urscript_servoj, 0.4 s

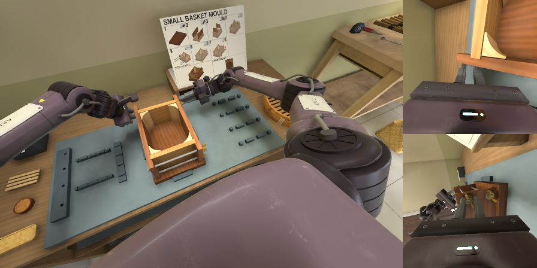R joints 53 57 -69 61 -36 58 -54, 607 -277 129, 33 91 -26, -9 -24 -97, 18. L joints 85 15 -96 71 -49 -11 -143, 652 -48 131, 43 -35 -83, -85 16 -50, 16. Torso joints 739. Base. Head -35 56. Camera 115 -43 638, 46 -32 -83, -57 -82 0
servoj([0.9333, 0.9927, -1.1969, 1.0625, -0.6369, 1.0038, -0.9461]) # right
rq_move(213) # right
servoj([1.4885, 0.2662, -1.6759, 1.2415, -0.8534, -0.1920, -2.4881]) # left
rq_move(218) # left
set_torso([0.739])
set_base([0.000, 0.000, 0.0000])
set_head([-0.6077, 0.9751])

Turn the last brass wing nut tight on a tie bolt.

servoj([0.8754, 0.9132, -0.9864, 0.9539, -0.9416, 0.9429, -0.2801]) # right
rq_move(204) # right
servoj([1.4885, 0.2659, -1.6761, 1.2421, -0.8525, -0.1930, -2.4876]) # left
rq_move(255) # left
set_base([0.000, 0.000, 0.0004])
set_head([-0.6048, 0.9751])
